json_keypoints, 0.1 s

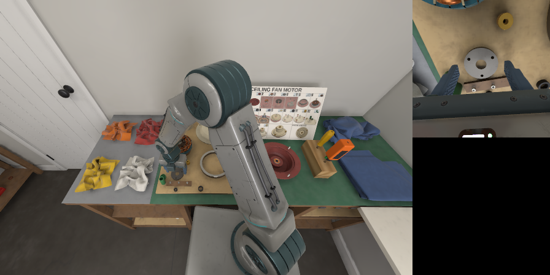R 331 338 47, 0 0 -100, -1 -100 0, 76. Base. Camera 0 159 717, 64 7 -77, 10 -99 0
{"arm": {"points": [331.7, 338.9, 167.1, 331.8, 386.2, 46.9, 331.0, 290.6, 47.3]}, "base": [0.0, 0.0, 0.000]}

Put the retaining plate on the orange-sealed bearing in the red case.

{"arm": {"points": [330.8, 339.3, 164.8, 331.1, 386.7, 44.7, 330.1, 291.1, 45.0]}}
